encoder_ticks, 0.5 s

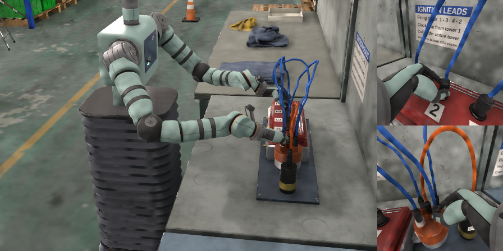R joints 32 50 -28 83 64 -35 74, 614 -273 960, 34 70 -63, 91 -42 2, 1, tips 15 32 103, 14 52 105, 6 38 52. L joints 41 13 -33 79 7 -66 133, 635 48 951, 57 -57 -60, -71 -71 0, 6, tips 16 -27 104, 14 -54 105, 6 -38 53. Torso joints 311. Base. Camera 573 -1705 1729, -18 88 -45, 98 18 -4
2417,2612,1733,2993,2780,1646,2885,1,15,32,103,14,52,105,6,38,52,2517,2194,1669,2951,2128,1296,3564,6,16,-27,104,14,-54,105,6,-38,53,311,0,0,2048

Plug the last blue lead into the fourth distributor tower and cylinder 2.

2408,2623,1744,3023,2769,1628,2911,0,18,64,85,20,19,85,6,37,52,2507,2197,1677,2981,2134,1280,3558,0,18,-61,85,20,-20,86,6,-38,53,311,0,0,2048
